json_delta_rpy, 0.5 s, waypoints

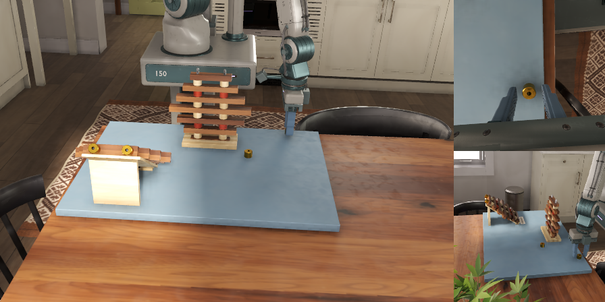R 353 314 801, -1 -1 -100, -100 0 1, 38. Camera 1604 166 1402, -88 -2 -48, -3 100 3

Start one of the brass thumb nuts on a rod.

{"arm": {"position": {"x": 0.0, "y": -0.6, "z": -4.8}, "rotation": {"roll": -0.4, "pitch": -0.3, "yaw": 0.1}, "grip": 0.00}}
